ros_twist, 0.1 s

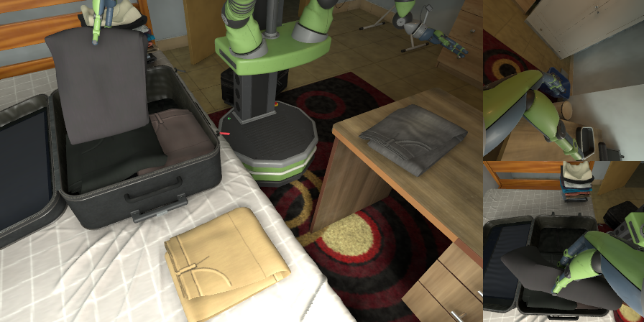R 332 -802 555, 23 -47 -85, -89 26 -39, 14, tips 14 11 148, 22 40 144, 4 41 144. L 602 493 352, 99 -6 -11, -1 -90 43, 118, tips 15 27 141, 23 -110 144, 6 -110 144. Camera 1287 -835 935, -63 32 -71, 46 89 0

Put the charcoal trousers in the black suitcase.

right_twist: {linear: {x: -0.190, y: -0.068, z: 0.001}, angular: {x: 0.03, y: -0.29, z: -0.57}}
right_gripper: {position: 0.000}
right_thumb: {thumb_x: 0.000, thumb_y: 0.000, thumb_z: 0.000}
right_index: {index_x: 0.000, index_y: 0.000, index_z: 0.000}
right_middle: {middle_x: 0.000, middle_y: 0.000, middle_z: 0.000}
left_twist: {linear: {x: 0.000, y: 0.000, z: 0.000}, angular: {x: 0.00, y: 0.00, z: 0.00}}
left_gripper: {position: 0.118}
left_thumb: {thumb_x: 0.000, thumb_y: 0.000, thumb_z: 0.000}
left_index: {index_x: 0.000, index_y: 0.000, index_z: 0.000}
left_middle: {middle_x: 0.000, middle_y: 0.000, middle_z: 0.000}
